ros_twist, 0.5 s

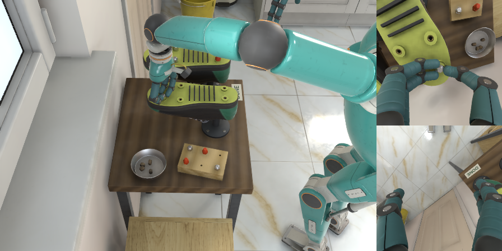R 420 -17 259, 0 0 -100, 0 100 0, 126, tips 0 -75 146, 12 74 147, -12 74 147. L 517 452 165, 0 0 -100, -27 96 0, 6, tips 0 15 130, 12 -7 131, -12 -8 131. Base. Camera -38 994 971, 41 -48 -77, -76 -65 1

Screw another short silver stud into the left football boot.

right_twist: {linear: {x: 0.000, y: 0.000, z: 0.000}, angular: {x: 0.00, y: 0.00, z: 0.00}}
right_gripper: {position: 0.126}
right_thumb: {thumb_x: 0.000, thumb_y: 0.000, thumb_z: 0.000}
right_index: {index_x: 0.000, index_y: 0.000, index_z: 0.000}
right_middle: {middle_x: 0.000, middle_y: 0.000, middle_z: 0.000}
left_twist: {linear: {x: 0.002, y: 0.002, z: 0.001}, angular: {x: 0.00, y: 0.00, z: -2.06}}
left_gripper: {position: 0.000}
left_thumb: {thumb_x: 0.000, thumb_y: -0.011, thumb_z: -0.004}
left_index: {index_x: 0.000, index_y: 0.004, index_z: -0.004}
left_middle: {middle_x: 0.000, middle_y: 0.006, middle_z: -0.003}
cmd_vel: {linear: {x: 0.000, y: 0.000}, angular: {z: 0.000}}
